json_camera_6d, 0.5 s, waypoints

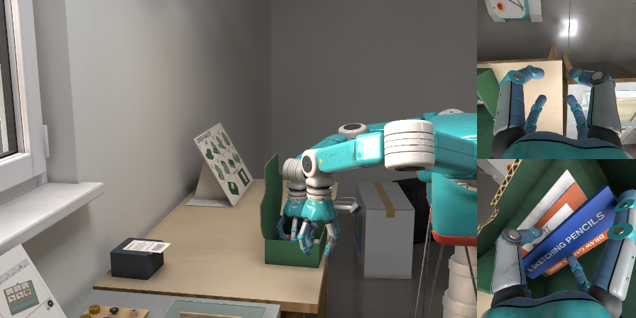R 178 243 1799, 1 98 20, -97 -4 23, 56, tips 0 -36 123, 95 0 109, 0 33 122, -94 0 110. L 197 217 1447, 2 98 21, 51 17 -84, 54, tips 0 33 123, 33 0 123, 0 -34 123, -33 0 123. Base. Camera 1410, -1 -98 -21
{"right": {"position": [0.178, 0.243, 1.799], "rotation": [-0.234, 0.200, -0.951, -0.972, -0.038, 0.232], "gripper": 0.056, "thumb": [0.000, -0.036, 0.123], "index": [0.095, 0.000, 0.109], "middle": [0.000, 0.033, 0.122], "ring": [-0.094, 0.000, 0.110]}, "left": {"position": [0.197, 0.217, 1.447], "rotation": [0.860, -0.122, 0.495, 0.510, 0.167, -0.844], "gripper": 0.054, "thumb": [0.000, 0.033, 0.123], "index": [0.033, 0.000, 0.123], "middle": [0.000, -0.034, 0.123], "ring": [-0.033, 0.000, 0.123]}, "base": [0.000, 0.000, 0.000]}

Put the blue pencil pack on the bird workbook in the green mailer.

{"right": {"position": [0.184, 0.196, 1.787], "rotation": [-0.235, 0.200, -0.951, -0.972, -0.035, 0.233], "gripper": 0.060, "thumb": [0.000, -0.036, 0.123], "index": [0.096, 0.000, 0.109], "middle": [0.000, 0.036, 0.124], "ring": [-0.097, 0.000, 0.108]}, "left": {"position": [0.197, 0.217, 1.447], "rotation": [0.860, -0.122, 0.495, 0.510, 0.167, -0.844], "gripper": 0.054, "thumb": [0.000, 0.034, 0.123], "index": [0.033, 0.000, 0.123], "middle": [0.000, -0.034, 0.123], "ring": [-0.033, 0.000, 0.123]}, "base": [0.000, 0.000, 0.000]}
